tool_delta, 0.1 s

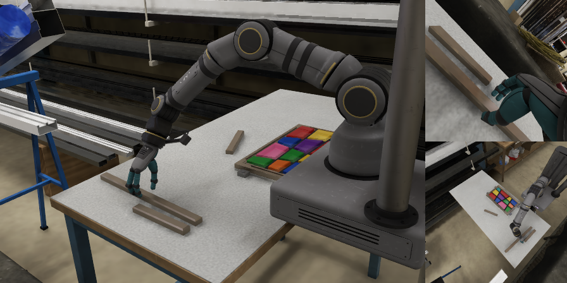R -199 548 986, 0 100 0, -67 0 -74, 35, tips 13 16 105, 17 63 106, 3 63 106. Base. Camera 575, -2 39 92, 100 4 0

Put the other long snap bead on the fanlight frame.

R500499511500500500490t500505500i500494500m500494500 B500500500
